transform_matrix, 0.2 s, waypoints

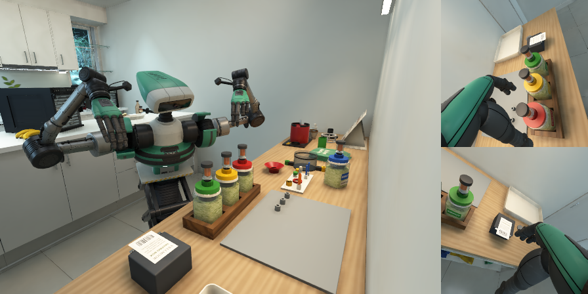R 424 -241 319, 1 -1 -100, 96 27 0, 96, tips 15 -12 123, 21 106 124, 4 106 125, -13 107 122, -28 104 102. L 364 241 333, 1 0 -100, -84 55 0, 93, tips 15 8 124, 24 -101 125, 6 -101 126, -10 -40 66, -21 -39 59. Base. Camera 1198 -263 491, -86 44 -27, 46 89 -1
right matrix: -0.268 0.963 0.006 0.424 0.963 0.268 -0.009 -0.241 -0.010 0.004 -1.000 0.319; gripper: 0.096; thumb: 0.015 -0.012 0.123; index: 0.021 0.106 0.124; middle: 0.004 0.106 0.125; ring: -0.013 0.107 0.122; little: -0.028 0.104 0.102
left matrix: -0.547 -0.837 0.005 0.364 -0.837 0.547 0.001 0.241 -0.003 -0.004 -1.000 0.333; gripper: 0.093; thumb: 0.015 0.008 0.124; index: 0.024 -0.101 0.125; middle: 0.006 -0.101 0.126; ring: -0.010 -0.040 0.066; little: -0.021 -0.039 0.059
base: 0.000 0.000 0.000

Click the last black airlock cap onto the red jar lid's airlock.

done
